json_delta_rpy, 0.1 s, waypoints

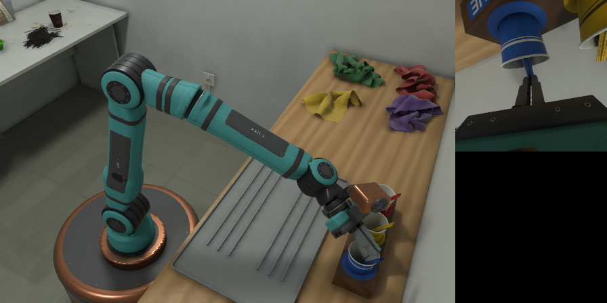R 804 356 139, 90 3 -44, -4 100 0, 5. Camera 1030 -277 977, -59 46 -67, 61 79 0

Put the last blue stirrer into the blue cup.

{"arm": {"position": {"x": -3.5, "y": 0.0, "z": 2.3}, "rotation": {"roll": -0.2, "pitch": 0.4, "yaw": 0.0}, "grip": 0.27}}
